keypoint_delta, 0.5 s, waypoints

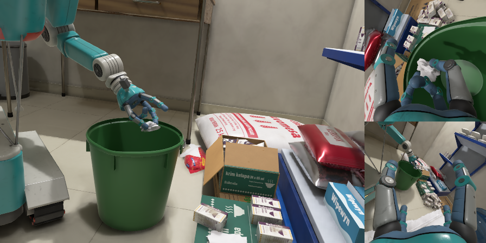R -418 72 344, 66 9 74, 72 19 -66, 126, tips 0 -73 123, 72 0 123, 0 72 123, -72 0 123. L -67 268 780, 66 63 -41, -52 -1 -85, 29, tips 0 21 124, 73 0 123, 0 -22 124, 17 0 79. Camera 567, 3 31 95, 100 -10 0

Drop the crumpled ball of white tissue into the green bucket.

R500500500 L472535505513497513496497489t500498499m500503499r500500501
